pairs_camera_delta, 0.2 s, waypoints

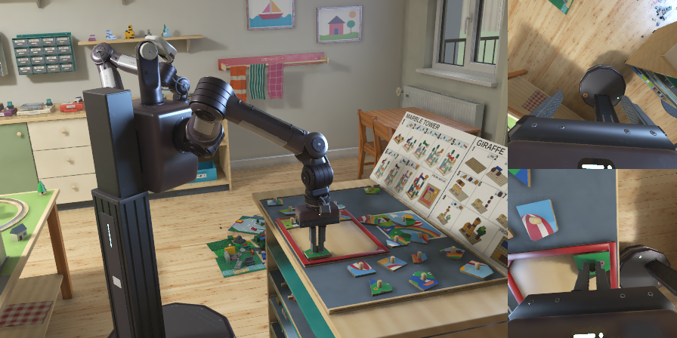R 175 214 1289, 4 95 32, -98 10 -16, 11. L -277 -124 1858, 4 95 32, 74 18 -64, 110. Base. Camera 667, -4 -95 -32

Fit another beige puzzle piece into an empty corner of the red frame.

R: position x=+0 y=+6 z=+2 grip=-11 | L: position x=+0 y=+0 z=+0 | base forward=+0 left=+0 turn_left=+0.0
